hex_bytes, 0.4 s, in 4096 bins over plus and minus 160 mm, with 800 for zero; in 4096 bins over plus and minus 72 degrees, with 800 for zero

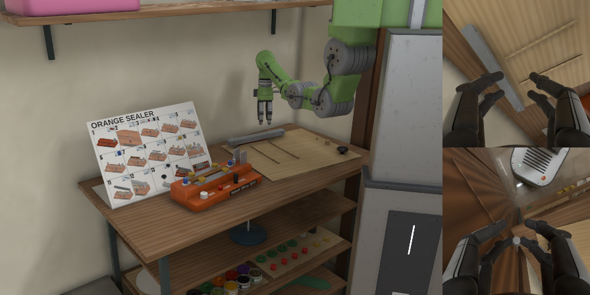R 683 553 1528, 0 100 0, -98 0 -21, 28, tips 18 -22 147, 18 22 147, -18 13 148, -18 -13 148. L 184 585 1735, 1 100 -1, 0 -1 -100, 42, tips 18 29 147, 18 -29 146, -18 -29 147, -18 29 147. Base. Camera 716, 0 38 92, 100 1 0

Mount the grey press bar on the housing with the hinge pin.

7FD803801800800800C70800800800800800800800800800800800800652634AC37FB805564AB4800800800800800800800800800800800800800800800
